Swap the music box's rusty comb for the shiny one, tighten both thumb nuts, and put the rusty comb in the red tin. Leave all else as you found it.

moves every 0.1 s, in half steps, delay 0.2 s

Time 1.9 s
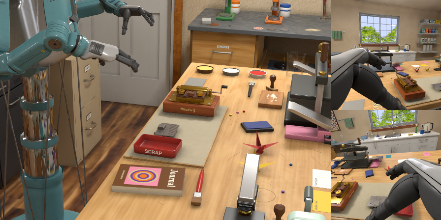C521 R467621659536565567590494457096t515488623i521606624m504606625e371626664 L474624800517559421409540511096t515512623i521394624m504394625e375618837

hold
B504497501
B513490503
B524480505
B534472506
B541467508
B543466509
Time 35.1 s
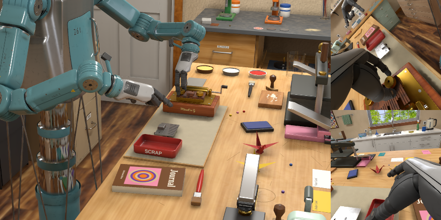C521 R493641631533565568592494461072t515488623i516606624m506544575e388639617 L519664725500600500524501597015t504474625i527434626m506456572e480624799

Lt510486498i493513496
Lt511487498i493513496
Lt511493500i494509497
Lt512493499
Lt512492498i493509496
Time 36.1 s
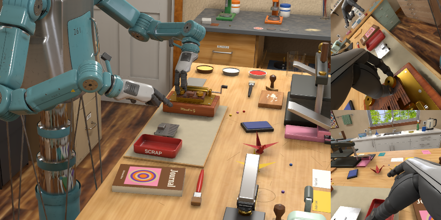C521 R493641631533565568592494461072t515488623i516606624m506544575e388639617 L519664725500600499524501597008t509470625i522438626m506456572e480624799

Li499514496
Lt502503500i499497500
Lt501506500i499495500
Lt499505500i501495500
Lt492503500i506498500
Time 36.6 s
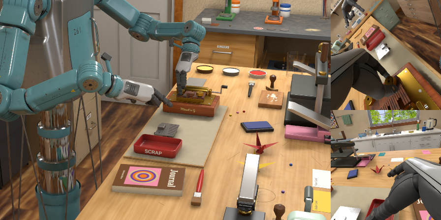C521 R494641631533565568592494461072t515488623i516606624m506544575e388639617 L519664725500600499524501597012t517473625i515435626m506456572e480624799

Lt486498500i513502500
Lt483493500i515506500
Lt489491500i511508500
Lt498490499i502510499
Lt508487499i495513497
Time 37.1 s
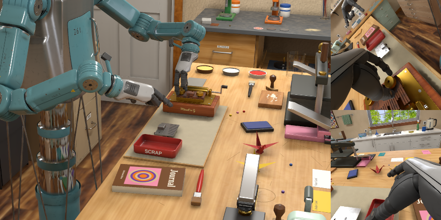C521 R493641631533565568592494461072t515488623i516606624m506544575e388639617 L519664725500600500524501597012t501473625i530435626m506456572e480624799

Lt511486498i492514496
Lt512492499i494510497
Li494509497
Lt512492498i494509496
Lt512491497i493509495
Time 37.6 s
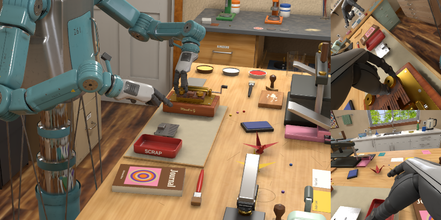C521 R493641631533565568592494461072t515488623i516606624m506544575e388639617 L519664725500600499524501597002t503466625i529442626m506456572e480624799

Lt512490497i493510495
Lt512489496i493511495
Lt512487496i494512496
Lt511486496i496513496
hold
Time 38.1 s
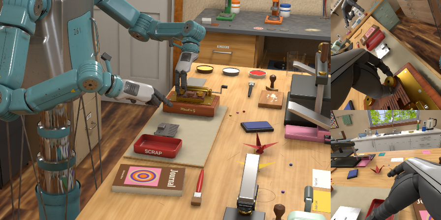C521 R493641631533565568592494461072t515488623i516606624m506544575e388639617 L519664725500600499524501597009t510471625i521438626m506456572e480624799

Lt503502500i498498500
Lt502505500i498496500
Lt500505500i498495500
Lt495504500i503497500
Lt488500500i510500500
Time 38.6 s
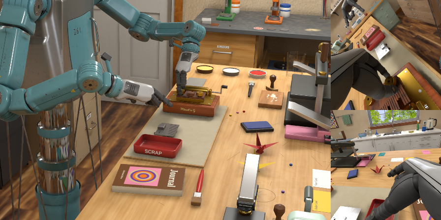C521 R493641631533565568592494461072t515488623i516606624m506544575e388639617 L519664725500600499524501597015t517474625i515434626m506456572e480624799

Lt484495499i515505499
Lt486492499i514507499
Lt494491499i506509499
Lt504488500i497511499
Lt510486499i492514497
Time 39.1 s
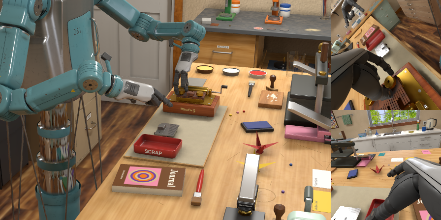C521 R493641631533565568592494461072t515488623i516606624m506544575e388639617 L519664725500600500524501597010t500471624i531437625m506456572e480624799

Lt512491500
hold
Lt512492499i494509496
Lt512491498
Lt512491497i493510495
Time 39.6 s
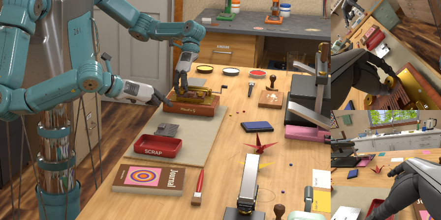C521 R493641631533565568592494461072t515488623i516606624m506544575e388639617 L519664725500600499524501597003t504467625i528442626m506456572e480624799

Lt512489496i493511495
Lt512488496i493511495
Lt512487495
Li498513496
Lt504486496
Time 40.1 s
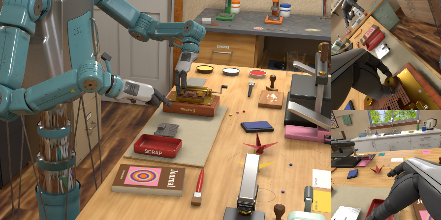C521 R493641631533565568592494461072t515488623i516606624m506544575e388639617 L519664725500600500524501597010t512471625i519437626m506456572e480624799

Lt502493498i500508498
Lt501502500i498499500
Lt502506500i498495500
hold
Lt500503500
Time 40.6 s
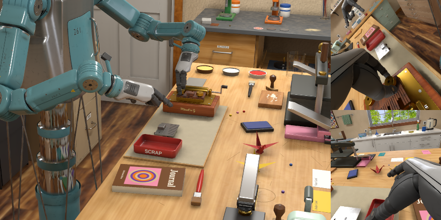C521 R493641631533565568592494461072t515488623i516606624m506544575e388639617 L519664725500600499524501597012t516473625i515435626m506456572e480624799

Li500498500
Lt499501500i501499500
Lt500499500i500500499
Lt499500500i500499500m500500501
Li500499500m500500502
Lt499498500i500501500m500501502
Lt499494500i500506500
hold
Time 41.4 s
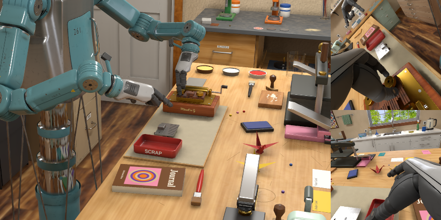C521 R493641631533565568592494461072t515488623i516606624m506544575e388639617 L519664725500600500524501597018t516476625i515431626m507456573e480624799

Lt499495500i500506500
Lt500499499i500503499
Lt500495498i501506498m500500499
Lt501492498i502509498m500500497
Li501508498
Lm500500497
Lm500500497
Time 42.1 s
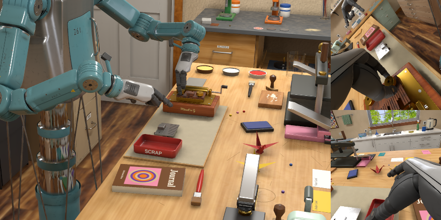C521 R493641631533565568592494461072t515488623i516606624m506544575e388639617 L519664725500600499524501597010t515472624i516436626m507456572e480624799

Lm500500497
Lm500500497
hold
Lm500500497
hold
Lm500500497
hold
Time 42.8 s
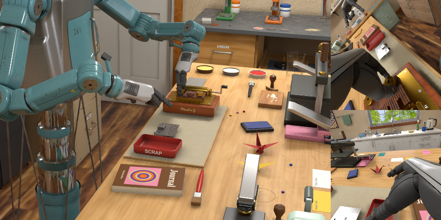C521 R493641631533565568592494461072t515488623i516606624m506544575e388639617 L519664725500600500524501597010t515472624i515436626m507456566e480624799

hold
Lm500499498
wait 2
Lt500494499i501506499m500500501
Lt500503500i500497500m500501503
Lt500505500i501495500
Lt495504500i505497500m500500503
Lt489500500i511501500m500500503
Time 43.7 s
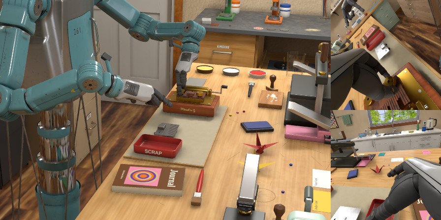C521 R493641631533565568592494461072t515488623i516606624m506544575e388639617 L519664725500600500524501597014t515474624i515433626m507456565e480624799

Lt485495500i514505500
Lt487493500i511507500m500500502
Lt495492500i504507500
Lt503490499i498509498m500500501
Lt508489499i494510497
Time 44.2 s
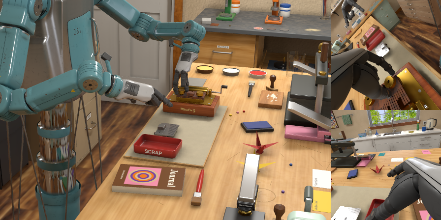C521 R493641631533565568592494461072t515488623i516606624m506544575e388639617 L519664725500600500524501597007t499470625i531438626m507456568e480624799

Lt508493500i495507498m500500501
Lt508495500
Lt508495499i495506498
Lt509495499i495505498
Lt510495498i494505497
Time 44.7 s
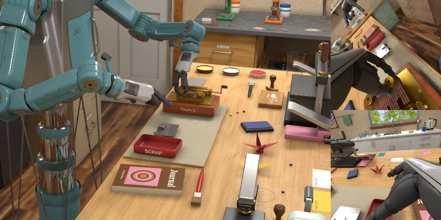C521 R493641631533565568592494461072t515488623i516606624m506544575e388639617 L519664725500600499524501597003t503467625i527441626m507456569e480624799

Lt510494498i494506497
Lt510493498i494507498
Lt509492498i494507498m500500501
Lt508491498
Lt504501500i497499500
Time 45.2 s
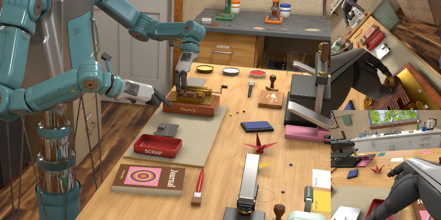C521 R493641631533565568592494461072t515488623i516606624m506544575e388639617 L519664725500600499524501597010t512471625i518436626m507456569e480624799

Lt502503500i499497500
Lt501505499i499495499
Lt498503499i503497499
Lt491501500i508499500
Lt486496500i513504500
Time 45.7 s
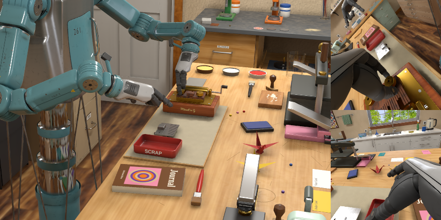C521 R493641631533565568592494461072t515488623i516606624m506544575e388639617 L519664725500600500524501597016t515475624i516432625m507456570e480624799

Lt486493500i513507500
Lt492492500i507508500
Lt500491499i500508499
Lt506490499i495510498
Lt508490499i495509498
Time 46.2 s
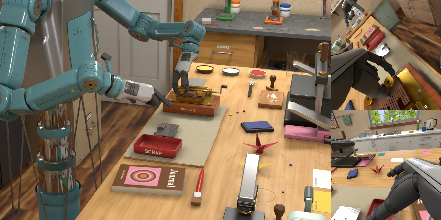C521 R493641631533565568592494461072t515488623i516606624m506544575e388639617 L519664725500600500524501597005t499468625i530440625m507456570e480624799

Lt508495500i496506499
Lt508495500i495506498
Lt509495499i495505497
Lt510495498i494505497
Lt511494498i494506497
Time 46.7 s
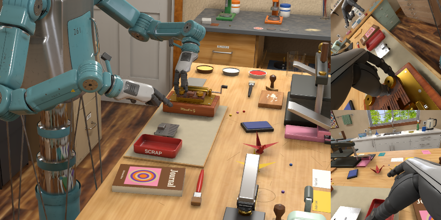C521 R493641631533565568592494461072t515488623i516606624m506544575e388639617 L519664725500600499524501597004t503467625i526440626m507456570e480624799

Lt511494498i494506498
Lt510493498i494507498
Li495508498
Lt507491498
Lt502502500i498498500
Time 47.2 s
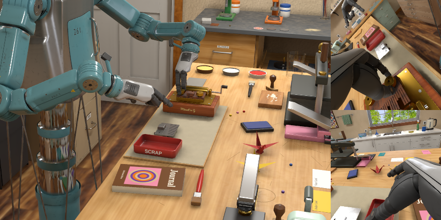C521 R493641631533565568592494461072t515488623i516606624m506544575e388639617 L519664725500600499524501597010t513471625i517436626m507456570e480624799

Lt501505500i499495500
Lt499505500i501496500
Lt494502500i506498500
Lt488498500i512502500
Lt485494500i514506500
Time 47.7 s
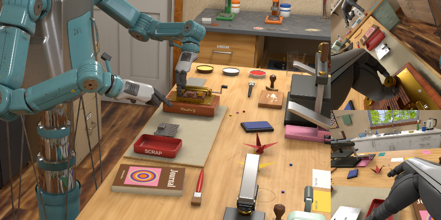C521 R493641631533565568592494461072t515488623i516606624m506544575e388639617 L519664725500600500524501597017t513476625i517432626m507456570e480624799

Lt489492499i510507499
Lt497491499i503508499
Lt505490499i497509498
Lt508490499i494510498
Lt508494500i495507499
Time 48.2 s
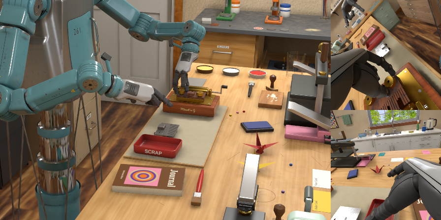C521 R493641631533565568592494461072t515488623i516606624m506544575e388639617 L519664725500600500524501597002t501466624i530441625m507456570e480624799

Lt508495500i496506498
Lt509495500i496505498
Lt509495499i494505497
Lt510495498i493505497
Lt510494498i493506497
